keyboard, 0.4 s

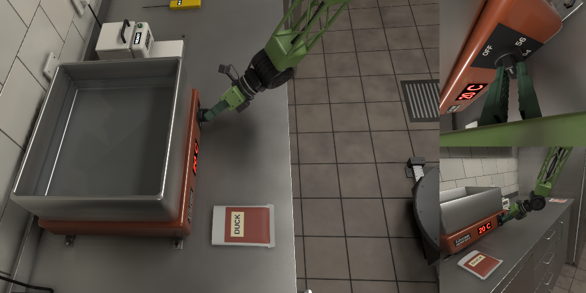R -153 886 628, -82 53 -23, 17 61 77, 13. Camera 1846, -11 85 51, 99 13 0

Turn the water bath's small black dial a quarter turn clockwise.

> r2 s2 k23 j1 x13
